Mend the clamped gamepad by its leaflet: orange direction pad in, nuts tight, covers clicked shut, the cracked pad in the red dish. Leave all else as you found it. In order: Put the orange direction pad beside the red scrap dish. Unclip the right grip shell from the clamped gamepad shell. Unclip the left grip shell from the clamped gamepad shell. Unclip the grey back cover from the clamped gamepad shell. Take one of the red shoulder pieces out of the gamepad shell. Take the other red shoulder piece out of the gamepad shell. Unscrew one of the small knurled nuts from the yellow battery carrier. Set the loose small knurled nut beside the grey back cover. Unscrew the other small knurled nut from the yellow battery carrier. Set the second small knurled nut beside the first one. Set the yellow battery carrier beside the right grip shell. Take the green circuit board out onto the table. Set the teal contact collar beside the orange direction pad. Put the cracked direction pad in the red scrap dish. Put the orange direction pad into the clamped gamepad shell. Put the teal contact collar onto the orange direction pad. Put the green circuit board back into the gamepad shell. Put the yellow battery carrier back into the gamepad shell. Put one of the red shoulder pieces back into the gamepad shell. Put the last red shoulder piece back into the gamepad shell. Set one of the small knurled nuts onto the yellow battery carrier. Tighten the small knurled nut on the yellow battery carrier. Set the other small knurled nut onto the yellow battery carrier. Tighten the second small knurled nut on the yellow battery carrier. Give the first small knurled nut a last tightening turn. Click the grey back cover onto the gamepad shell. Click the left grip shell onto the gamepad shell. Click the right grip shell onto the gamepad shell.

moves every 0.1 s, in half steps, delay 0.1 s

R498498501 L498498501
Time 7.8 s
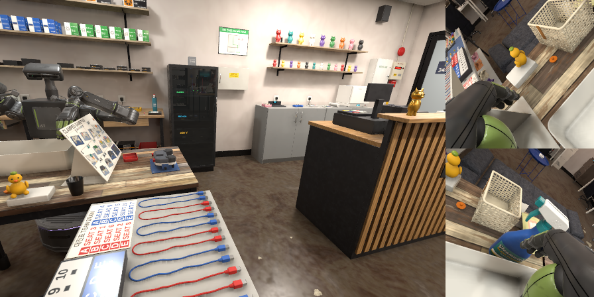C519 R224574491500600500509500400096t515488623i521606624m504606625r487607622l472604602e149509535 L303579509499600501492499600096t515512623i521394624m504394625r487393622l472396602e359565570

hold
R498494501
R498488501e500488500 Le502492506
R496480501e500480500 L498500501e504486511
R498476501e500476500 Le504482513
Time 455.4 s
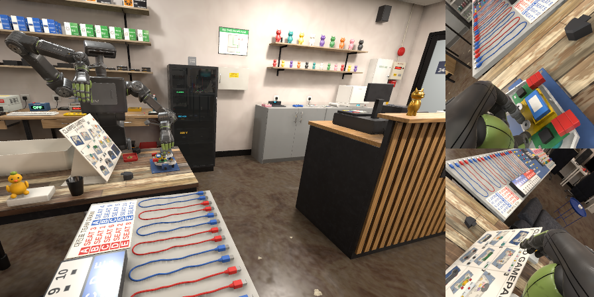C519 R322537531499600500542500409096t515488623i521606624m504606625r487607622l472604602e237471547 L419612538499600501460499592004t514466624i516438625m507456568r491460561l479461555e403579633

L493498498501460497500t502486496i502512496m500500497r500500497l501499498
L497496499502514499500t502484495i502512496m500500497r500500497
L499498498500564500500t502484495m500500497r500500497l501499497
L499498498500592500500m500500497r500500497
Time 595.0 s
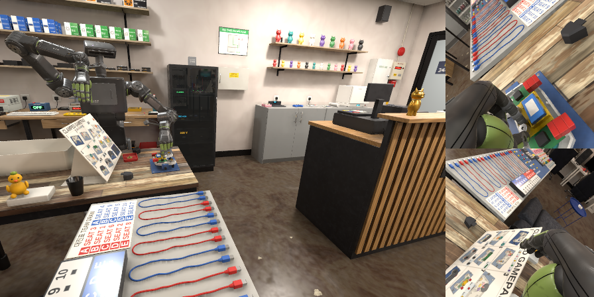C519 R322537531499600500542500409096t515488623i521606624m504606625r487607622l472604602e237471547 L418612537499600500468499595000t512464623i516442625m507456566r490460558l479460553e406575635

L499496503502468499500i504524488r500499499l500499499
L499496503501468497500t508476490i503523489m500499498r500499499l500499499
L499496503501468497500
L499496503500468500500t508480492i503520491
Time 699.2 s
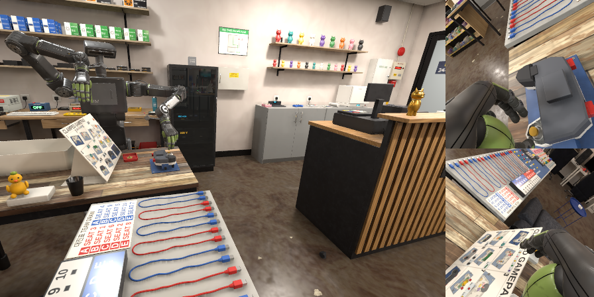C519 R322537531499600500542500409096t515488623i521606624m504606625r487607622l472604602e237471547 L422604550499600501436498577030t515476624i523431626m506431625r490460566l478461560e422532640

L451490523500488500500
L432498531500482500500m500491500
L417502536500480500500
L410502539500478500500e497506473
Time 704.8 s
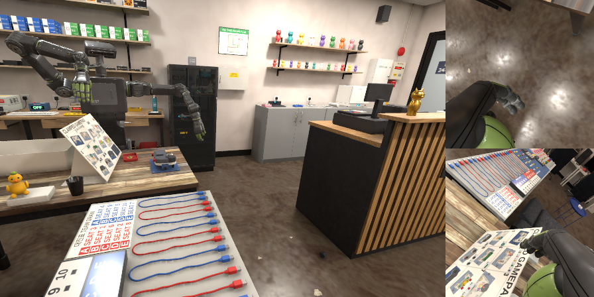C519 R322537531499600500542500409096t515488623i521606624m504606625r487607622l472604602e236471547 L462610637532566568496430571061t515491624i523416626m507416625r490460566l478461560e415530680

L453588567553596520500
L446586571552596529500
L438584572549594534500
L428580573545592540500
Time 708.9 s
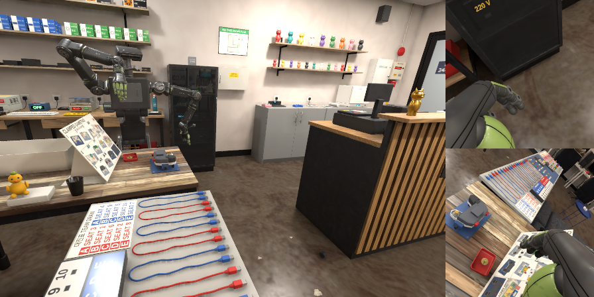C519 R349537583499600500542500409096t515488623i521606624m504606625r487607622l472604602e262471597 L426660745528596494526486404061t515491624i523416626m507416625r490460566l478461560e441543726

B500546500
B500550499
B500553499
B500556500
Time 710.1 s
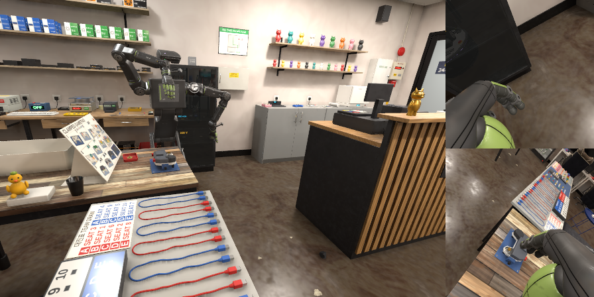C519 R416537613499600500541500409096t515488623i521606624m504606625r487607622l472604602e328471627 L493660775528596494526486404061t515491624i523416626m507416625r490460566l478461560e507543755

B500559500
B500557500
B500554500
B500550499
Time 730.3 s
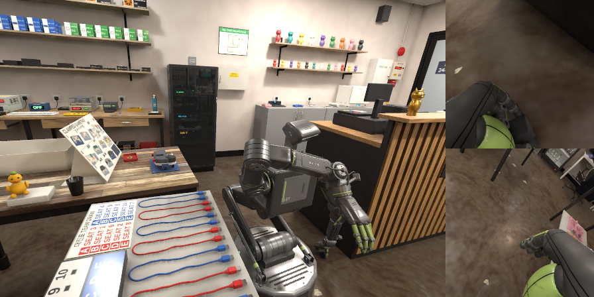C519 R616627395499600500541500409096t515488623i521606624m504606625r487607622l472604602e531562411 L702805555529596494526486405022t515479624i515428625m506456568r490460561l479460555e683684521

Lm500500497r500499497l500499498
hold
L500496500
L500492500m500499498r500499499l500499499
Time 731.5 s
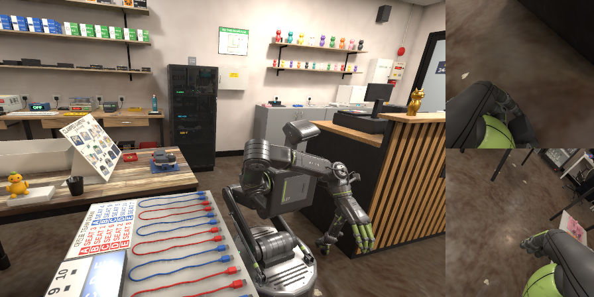C519 R616627395499600500541500409096t515488623i521606624m504606625r487607622l472604602e531561411 L702797555529596494526486404023t515479624i515428625m506455563r490458556l478458551e694675521

hold
hold
hold
L500462500
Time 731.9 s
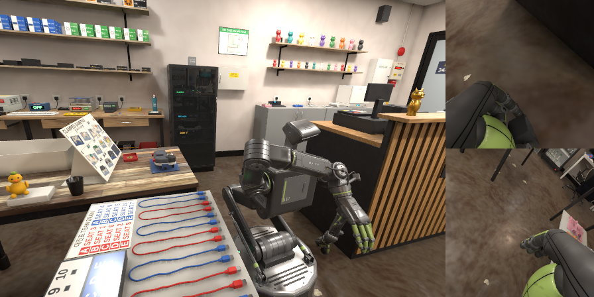C519 R616627395499600500541500409096t515488623i521606624m504606625r487607622l472604602e531561411 L702795555529596494526486404023t515479624i515428625m506455563r490458556l478458551e695673521

L500428500
L503412501
L499414498
L500414500
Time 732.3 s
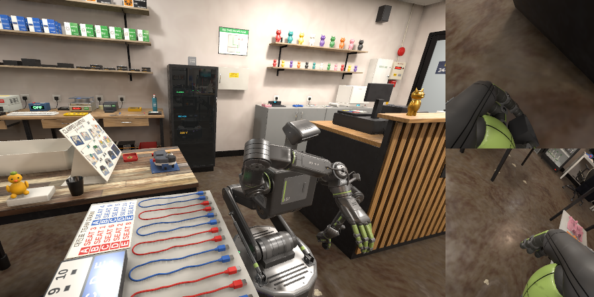C519 R616627395499600500540500409096t515488623i521606624m504606625r487607622l472604602e531561411 L702781555529596494526486404023t515479624i515428625m506455563r490458556l478458551e704662524

L500416500
L500416500
L499416498
L501416497
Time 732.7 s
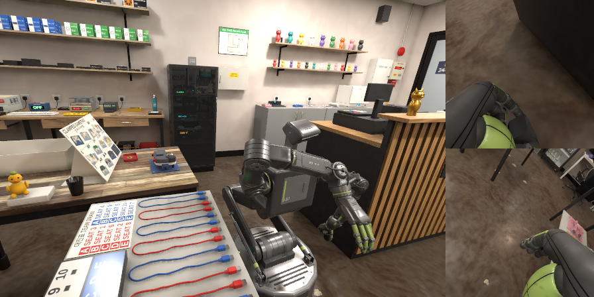C519 R616627395499600500540500409096t515488623i521606624m504606625r487607622l472604602e531561411 L702763555529596494526486404023t515479624i515428625m506455563r490458556l478458551e710645531

L500420500
L500450500
hold
R499500498
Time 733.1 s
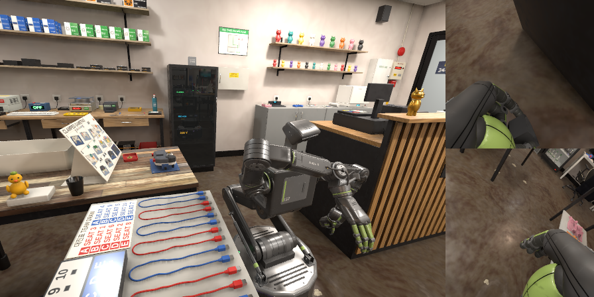C519 R616627395499600500541500409096t515488623i521606624m504606625r487607622l472604602e531561411 L702750555529596494526487404023t515479624i515428625m506455563r490458556l478458551e712631537

hold
L500496500
R499496498 L500494500
R499490498e500490500 L500488500e499492498
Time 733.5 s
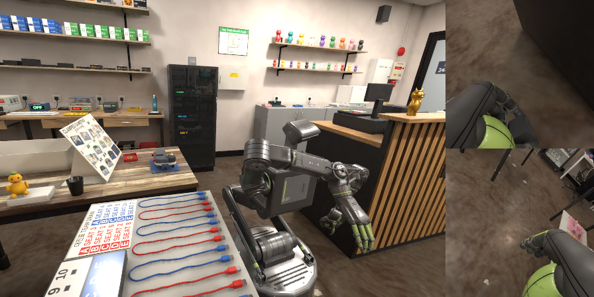C519 R616627395499600500541500409096t515488623i521606624m504606625r487607622l472604602e531561411 L702750555529596494526487404023t515479624i515428625m506455563r490458556l478458551e712631537

R499482498e502480499 L499482498e501484497
R499476496e502474499 L499474498e499478498
R499472498e502468499 L498468501e499470498
R499464498e502462499 L500460500e500464500
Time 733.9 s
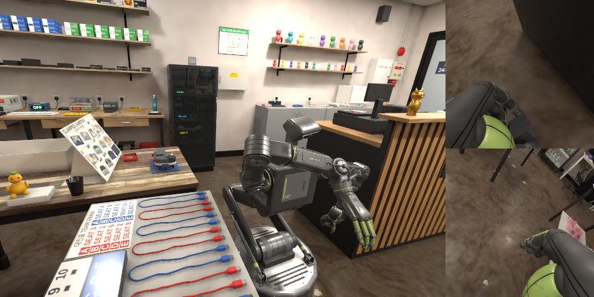C519 R616623394499600500541500409096t515488623i521606624m504606625r487607622l472604602e531558411 L702746554529596494526486404023t515479624i515428625m506455563r490458556l478458551e712627537

R499456498e500458500 L500454500e500458500
R499450498e499456503 L500450500e501452502
R497448499e499456503 L499446498e499450504
R499452498e501456502 L499450498e499452504
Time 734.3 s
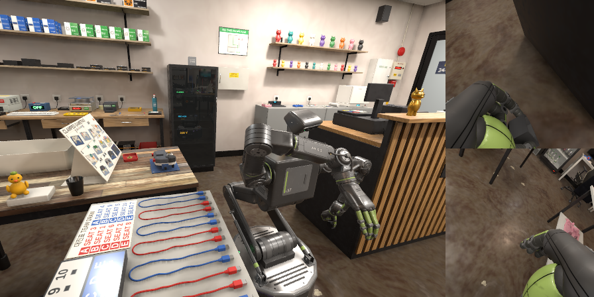C519 R616613395499600500541500409096t515488623i521606624m504606625r487607622l472604602e531549411 L702736555529596494526487404023t515479624i515428625m506455563r490458556l478458551e712618537

R499456496e502458499 L500456500e500458500
R499456498e502458499 L500454500e500458500
R499456498e500458500 L499454498e500456500
R499460498e502458499 L500458500e499460498
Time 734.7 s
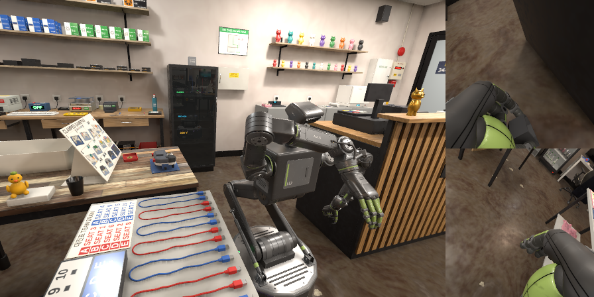C519 R616603395499600500541500409096t515488623i521606624m504606625r487607622l472604602e531540411 L702726554529596494526486404023t515479624i515428625m506455563r490458556l478458551e712608538

R499460498e502458499 L500458500e499462498
R499458498e503458501 L500454500e500458500
R499458496e501458502 L500456500e500460500
R497460497e502460499 L499460498e500462500
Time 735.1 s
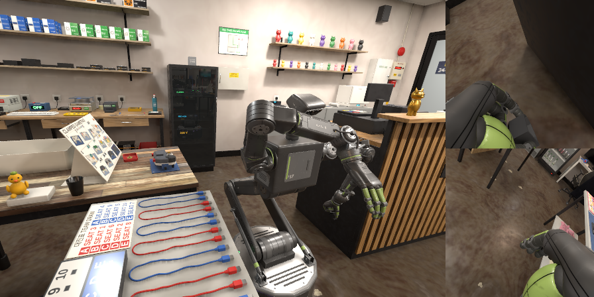C519 R616594395499600500541500409096t515488623i521606624m504606625r487607622l472604602e531531411 L702716555529596494526487404023t515479624i515428625m506455563r490458556l478458551e712599538

R499458498e502458499 L497456499e500460500
R499460498e502458499 L499456498e500458500
R499460498e503458501 L499458498e499460498
R497462499e502460499 L500460500e499462498
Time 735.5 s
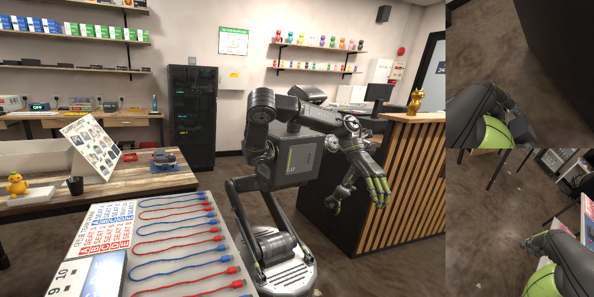C519 R616585395499600500541500409096t515488623i521606624m504606625r487607622l472604602e531522411 L702708554529596494526487404023t515479624i515428625m506455563r490458556l478458551e712590538

R499458498e500458500 L499456498e500458500
R499458498e502458499 L500456500e500458500
R499458498e503458501 L500458500e500460500
R497460499e502460499 L500460500e499462498
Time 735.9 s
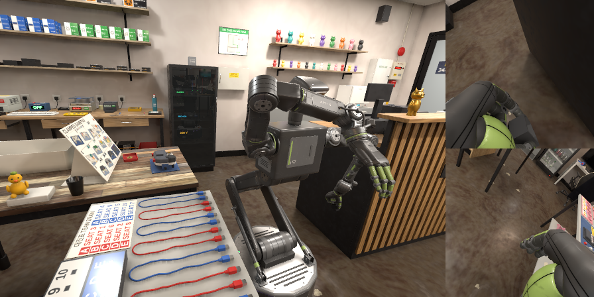C519 R616576395499600500540500409096t515488623i521606624m504606625r487607622l472604602e531513411 L702699555529596494526486404023t515479624i515428625m506455563r490458556l478458551e712581538

R497458499e500458500 L499456498e500460500
R499456498e501458502 L499454498e500456500
R499458498e503460501 L498456501e500460500
R499462498e502460499 L499460498e500462500
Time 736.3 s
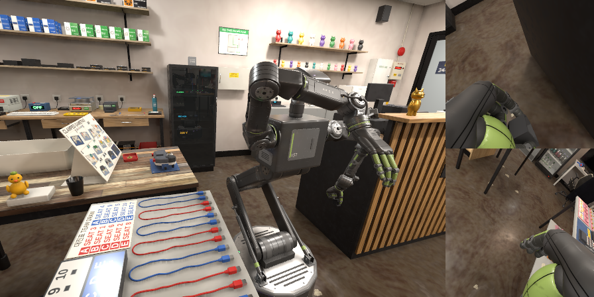C519 R616567395499600500541500409096t515488623i521606624m504606625r487607622l472604602e531504411 L702690555529596494526487404023t515479624i515428625m506455563r490458556l478458551e712572538

R497462499e502460499 L498458501e500462500
R497460499e502460499 L500458500e500460500
R499458496e502458499 L499458498e500460500
R499458496e502456499 L499456498e500460500
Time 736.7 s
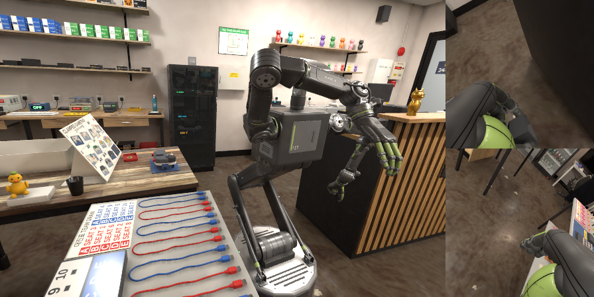C519 R616558395499600500540500409096t515488623i521606624m504606625r487607622l472604602e531495411 L702681555529596494526486404023t515479624i515428625m506455563r490458556l478458551e712563538

R497456499e503456501 L499452498e500456500
R497456499e503458501 L500454500e500458500
R497458499e502460499 L500458500e499462498
R499458498e502458499 L498458501e499462498
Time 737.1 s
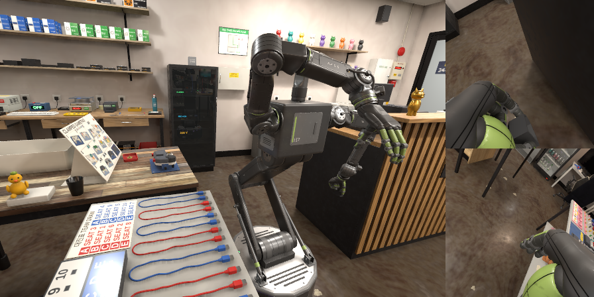C519 R616549394499600500540500409096t515488623i521606624m504606625r487607622l472604602e531486411 L702672555529596494526487404023t515479624i515428625m506455563r490458556l478458551e712554538

R499458498e503456501 L497456499e500460500
R497460499e503458501 L497458499e499462498
R498466501e504460499 L500464500e501466496
R497472499e503464497 L499472498e500474494
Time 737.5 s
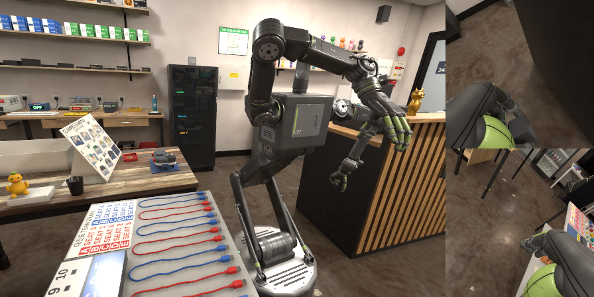C519 R616540394499600500540500409096t515488623i521606624m504606625r487607622l472604602e531477411 L702663555529596494526487404023t515479624i515428625m506455563r490458556l478458551e712545538

R497480499e504474499 L499480498e499482496
R497488499e502486499 L497486499e500488500
hold
R498496501
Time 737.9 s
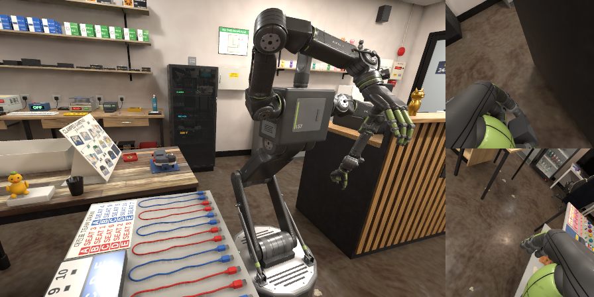C519 R616537394499600500541500409096t515488623i521606624m504606625r487607622l472604602e531471411 L702660554528596494526487404023t515479624i515428625m506455563r490458556l478458551e712541537

hold
hold
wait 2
B497500500
B491500500
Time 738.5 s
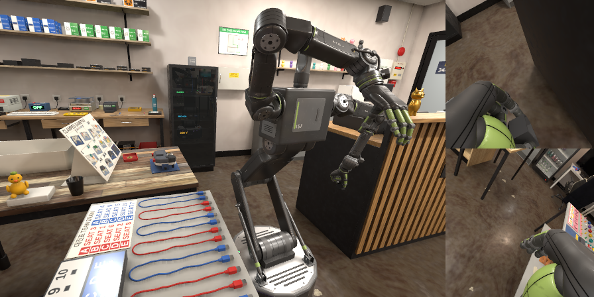C519 R616537394499600500541500409096t515488623i521606624m504606625r487607622l472604602e531471411 L702660555529596494526487404023t515479624i515428625m506455563r490458556l478458551e712541537

B484501500
B478501500
B472501500
B467501500
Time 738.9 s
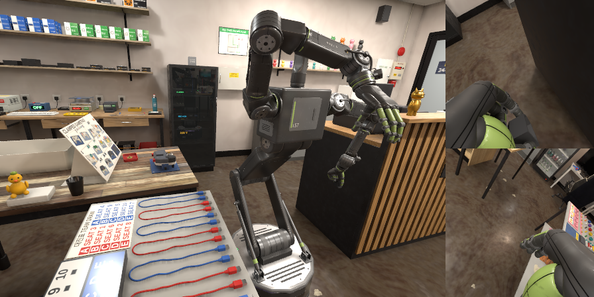C519 R614537401499600500541501409096t515488623i521606624m504606625r487607622l472604602e529471416 L699660561528596494526487404023t515479624i515428625m506455563r490458556l478458551e710541543

B461501500
B456501500
B451501500
B447502500
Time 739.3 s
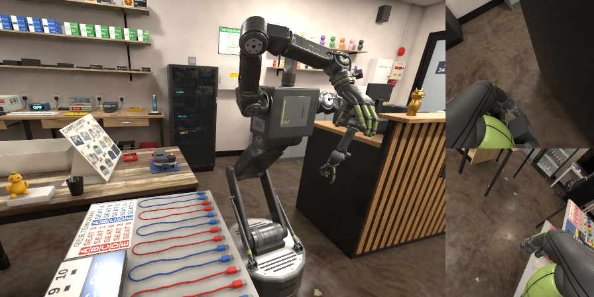C519 R607537417499600500540501409096t515488623i521606624m504606625r487607622l472604602e523471432 L693660578528596495526487404023t515479624i515428625m506455563r490458556l478458551e704541558

B443502499
B440502499
B437502500
B435502500
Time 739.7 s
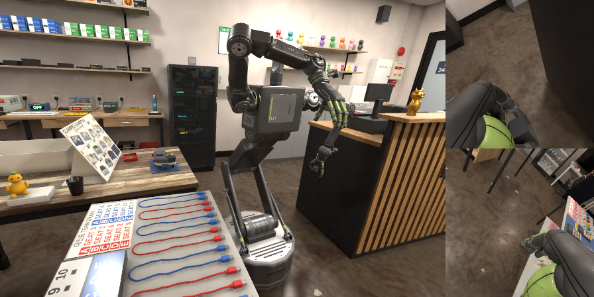C519 R597537441499600500540500408096t515488623i521606624m504606625r487607622l472604602e513471454 L683660601528596494526487404023t515479624i515428625m506455563r490458556l478458551e695541580

B433502500
B432502500
B431502500
B431502500
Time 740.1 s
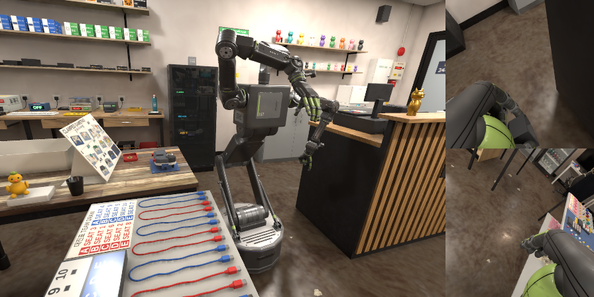C519 R586537468499600500540500409096t515488623i521606624m504606625r487607622l472604602e503471481 L672660628529596494526487404023t515479624i515428625m506455563r490458556l478458551e684541607

B432502500
B433502500
B436502499
B438502499
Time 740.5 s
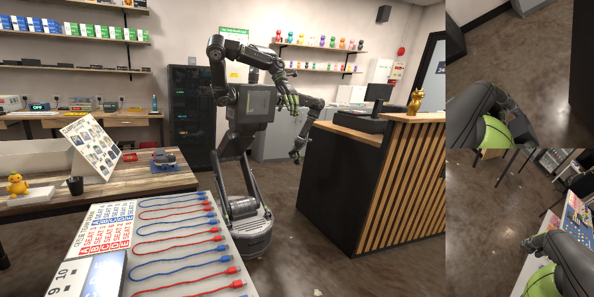C519 R575537496499600500540500408096t515488623i521606624m504606625r487607622l472604602e492471509 L661660656529596494526486404023t515479624i515428625m506455563r490458556l478458551e673541635

B441502500
B444502500
B448502500
B452502500
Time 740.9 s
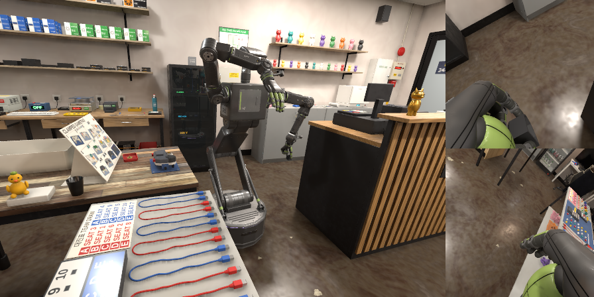C519 R566537520499600500540500408096t515488623i521606624m504606625r487607622l472604602e482471533 L652660679529596494526486404023t515479624i515428625m506455563r490458556l478458551e663541659

B457501500
B462501500
Lt500485497r500499500 B468501500
B474501500
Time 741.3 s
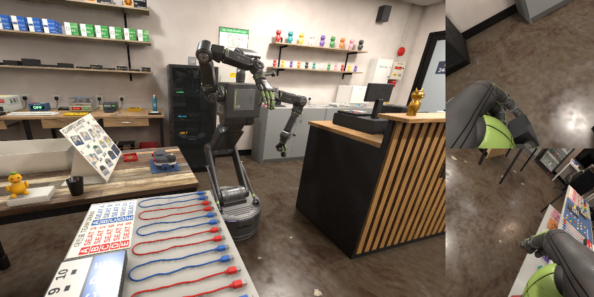C519 R559537537499600500540500408096t515488623i521606624m504606625r487607622l472604602e475471551 L646660696529596494526486404023t515479624i515428625m506455563r490458556l478458551e656541677

B480501500
B486500500
B492500500
B496500500
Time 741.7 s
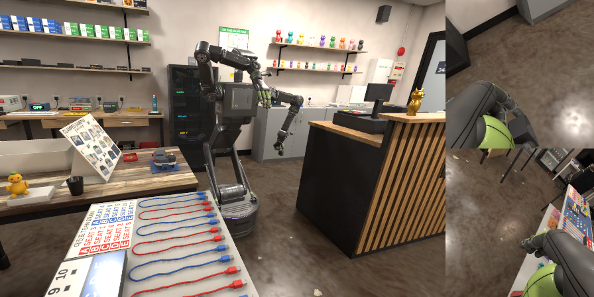C519 R556537544499600500540500408096t515488623i521606624m504606625r487607622l472604602e472471560 L643660704529596494526486404022t514479624i515428625m506455563r490457556l478458551e653541686

B493499500
B484498500
B473497500
B464496500
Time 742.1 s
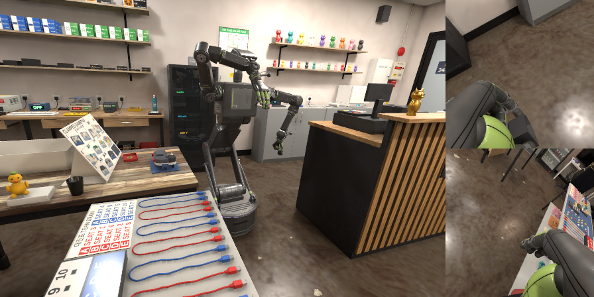C519 R555538546499600501540501408096t515488623i521606624m504606625r487607622l472604602e470471563 L641660707528596495526487404022t514479624i515428625m506455563r490457556l478458551e651541689

B457495500
B450495500
B445494500
B441494500
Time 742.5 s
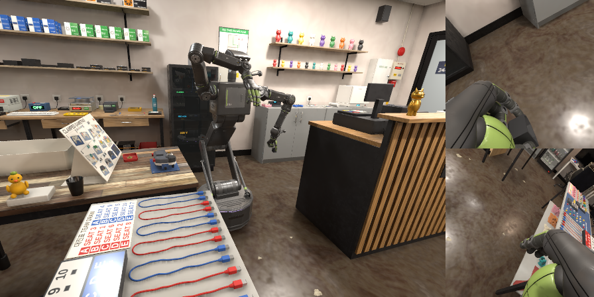C519 R544537565499600500540500408096t515488623i521606624m504606625r487607622l472604602e461471579 L631660725528596494526487404022t514479624i515428625m506455563r490457556l478458551e642541705

B438493500
Lt502485497 B436493500
B436493500
B438493500
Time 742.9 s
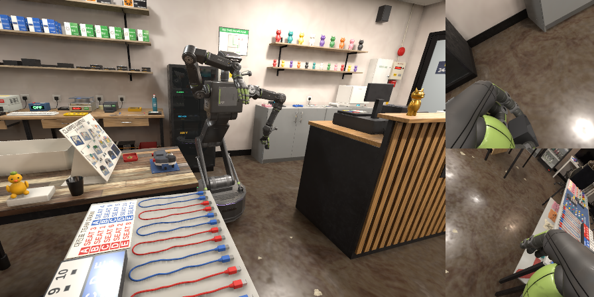C519 R531537589499600500540500408096t515488623i521606624m504606625r487607622l472604602e447471602 L617660749529596494526487404022t515479624i515428625m506455563r490457556l478458551e629541728

B441493501
B445494501
B450495500
B457495500
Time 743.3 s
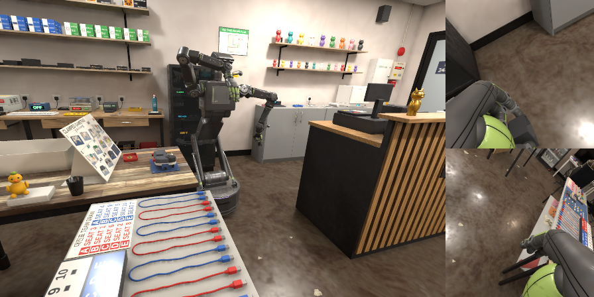C519 R518537611500600500540500409096t515488623i521606624m504606625r487607622l472604602e435471625 L604660771529596494526486404022t515479624i515428625m506455563r490457556l478458551e616541751

B465496500
B473497500
B482498500
B491499500
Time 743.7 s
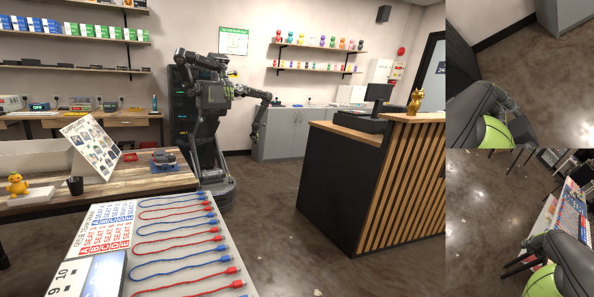C519 R511537624500600500540500408096t515488623i521606624m504606625r487607622l472604602e427471639 L597660783529596494526486404022t515479624i515428625m506455563r490457556l478458551e608541765

hold
hold
hold
hold
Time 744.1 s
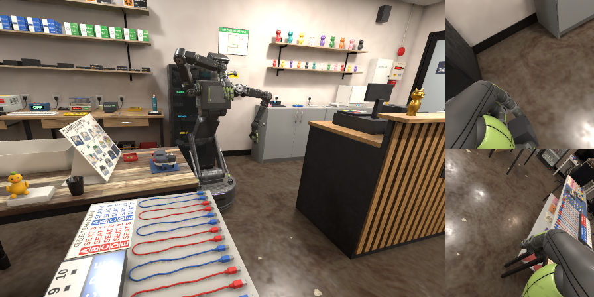C519 R511537624499600500540501408096t515488623i521606624m504606625r487607622l472604602e426471641 L597660784529596494526487404023t515479624i515428625m506455563r490457556l478458551e607541767

hold
hold
hold
hold
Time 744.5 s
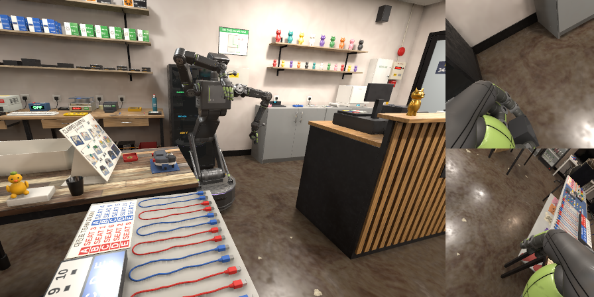C519 R511537624499600500540500408096t515488623i521606624m504606625r487607622l472604602e426471641 L597660784529596494526487404023t515479624i515428625m506455563r490457556l478458551e607541767

L502482480486494496500
L504466463472490493500
L506458456465488491500
L506458456465488489500
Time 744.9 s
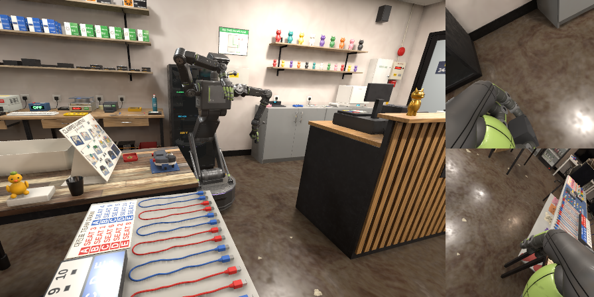C519 R511537624499600500540500408096t515488623i521606624m504606625r487607622l472604602e426471641 L598655779533593483529473408023t515479624i515428625m506455563r490457556l478458551e606536769

L506460456465488491500
L508462455465488491500
L508460455465488491500
L506460456465488491500
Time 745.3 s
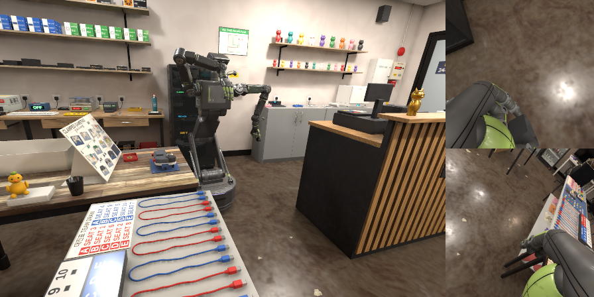C519 R511537624499600500540500408096t515488623i521606624m504606625r487607622l472604602e426471641 L600647768542583464534448422023t515479624i515428625m506455563r490457556l478458551e604525774

L506460456465488491500
L508462455465488491500e473474539
L507462453465488491500e473476539
L507462453465488489500e478484529
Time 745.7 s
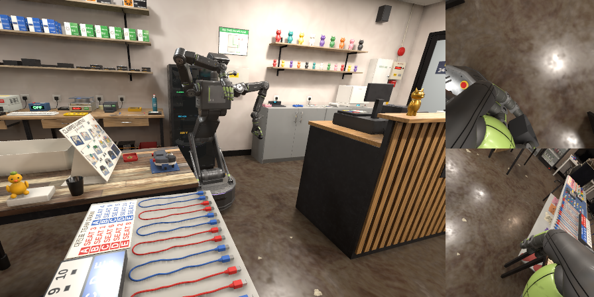C519 R511537624499600500540500408096t515488623i521606624m504606625r487607622l472604602e426471641 L602638758552568448536428441022t515479624i515428625m506455563r490457556l478458551e600517781

L508462455465488489500e482486523
L507462453465488491500e485490518
L507462451465488491500e489496512
L505464452466488493500e496496506
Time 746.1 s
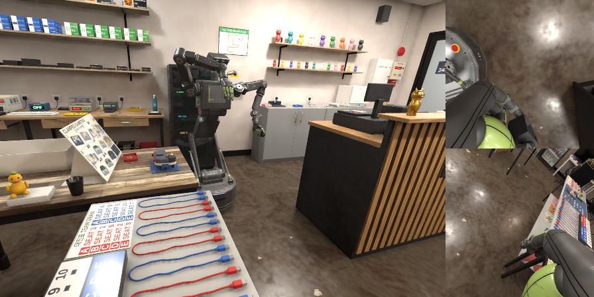C519 R511537624499600500540500408096t515488623i521606624m504606625r487607622l472604602e426471641 L605630748562549438534413465023t515479624i515428625m506455563r490457556l478458551e596514786

L499468448467486503500e500494500
L492472444469484515500e498494501
L487476443470486518500e492498509
L487476443472486518500e489502516
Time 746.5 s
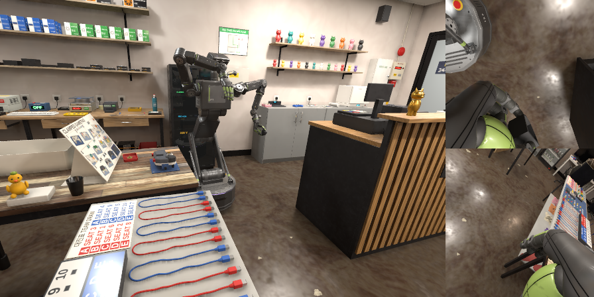C519 R511537624499600500540500408096t515488623i521606624m504606625r487607622l472604602e426471641 L605623737567536435540409491023t515479624i515428625m506455563r490457556l478458551e595513786

L486476446473486520500
L486476446471486520500
L485476444471486520500
L487476443473486520500e505512496
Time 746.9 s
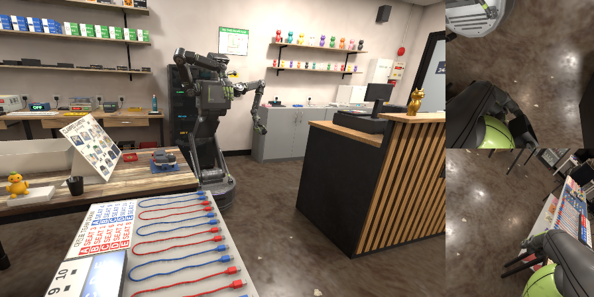C519 R511537624499600500540500408096t515488623i521606624m504606625r487607622l472604602e426471641 L602618725569532435553416515023t515479624i515428625m506455563r490457556l478458551e593515790

L487476443473486520500e517508482
L485476444471486520500t502485497e517512482
L485476444471486520500e514518485
L486476441470486518500e520520478
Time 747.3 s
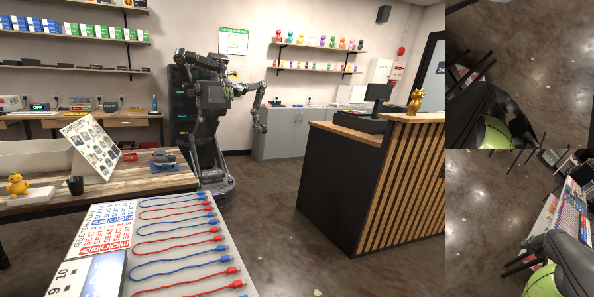C519 R511537624499600500540500408096t515488623i521606624m504606625r487607622l472604602e426471641 L600613712572529436561431538023t515479624i515428625m506455563r490457556l478458551e595517788

L487476443470486518500
L485476444473484520500
L485476444473484520500e525524466
L485476444471486520500
